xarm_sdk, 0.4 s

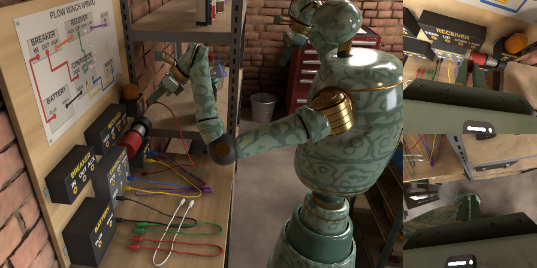R 264 -105 418, 32 12 -94, 35 -94 0, 6. L 604 297 367, 69 19 -70, 27 -96 0, 13. Base. Camera 64 1118 794, 35 -79 -50, -92 -40 0
right.set_servo_cartesian([263.9, -105.0, 418.1, -180.0, -20.2, 20.2])
right.set_gripper_position(47)
left.set_servo_cartesian([604.2, 296.9, 367.3, -179.9, -45.3, 15.4])
left.set_gripper_position(103)
base.move(0.0, 0.0, 0.0)

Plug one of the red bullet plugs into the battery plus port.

right.set_servo_cartesian([264.0, -105.0, 418.0, -180.0, -20.2, 20.2])
right.set_gripper_position(62)
left.set_servo_cartesian([588.4, 297.1, 370.6, -179.9, -45.3, 15.4])
left.set_gripper_position(0)
